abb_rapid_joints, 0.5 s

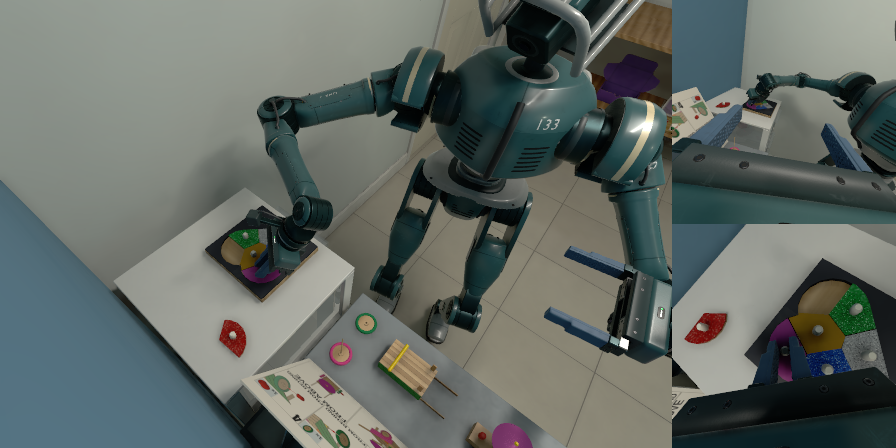R joints 67 59 -72 107 -136 98 99, 502 -381 920, 32 -47 -82, -83 -56 0, 16. L joints 43 30 -7 98 -57 89 -43, 435 135 1155, -15 -99 -7, -99 15 4, 110. Torso joints 378. Base. Camera 814 -81 1619, -56 -23 -79, -42 91 3
T_ROB_R: MoveAbsJ [67.0,59.2,-72.4,107.0,-135.8,97.7,99.0], vmax, fine, tool0;
T_ROB_R: g_MoveTo 15.9;
T_ROB_L: MoveAbsJ [42.9,30.3,-7.5,97.5,-56.9,88.9,-43.0], vmax, fine, tool0;
T_ROB_L: g_MoveTo 110.0;
Set_torso [377.9];
Set_base [0.0,0.0,0.0];

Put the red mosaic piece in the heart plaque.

T_ROB_R: MoveAbsJ [67.6,59.2,-72.0,107.3,-135.2,98.4,98.6], vmax, fine, tool0;
T_ROB_R: g_MoveTo 31.6;
Set_base [-0.1,-0.1,0.0];
